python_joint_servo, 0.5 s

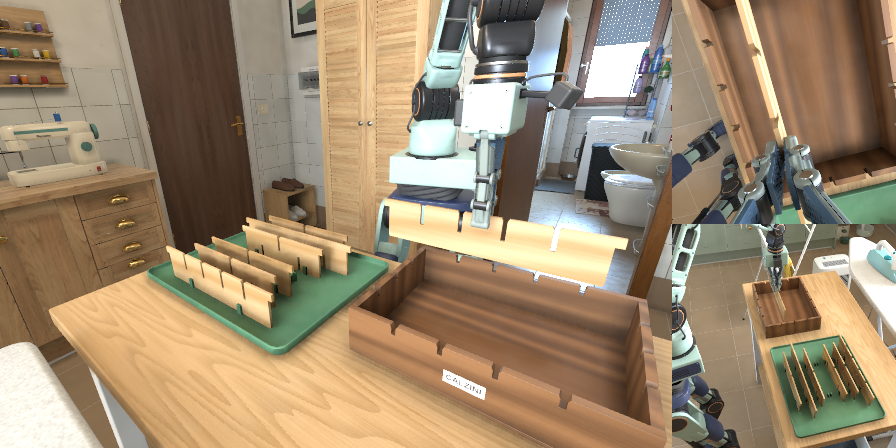R joints -30 30 -13 95 8 56 -65, 511 179 190, 0 0 -100, 98 -19 0, 4. Torso joints 402. Base. Camera 1035 201 364, -83 -43 -36, -45 89 -4
arm.servo_j([-0.529, 0.519, -0.235, 1.663, 0.143, 0.976, -1.132])
arm.gripper.move(0.004)
torso.move(0.402)
base.move(0.000, 0.000, 0.000)

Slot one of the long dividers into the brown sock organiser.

arm.servo_j([-0.587, 0.584, -0.206, 1.612, 0.146, 0.956, -1.046])
arm.gripper.move(0.000)
